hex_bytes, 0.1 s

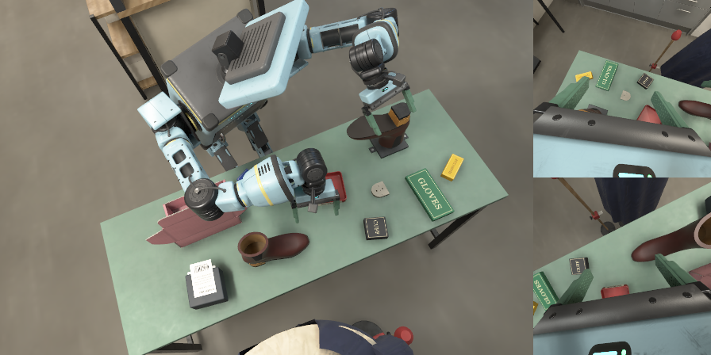R 36 1107 370, 6 94 -34, -99 0 -17, 110. L 271 967 604, 43 74 -51, -85 14 -51, 110. Base. Camera 1376, -9 91 41, 99 10 0

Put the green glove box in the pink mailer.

8008008008008008000008008008008008008000008468D4830
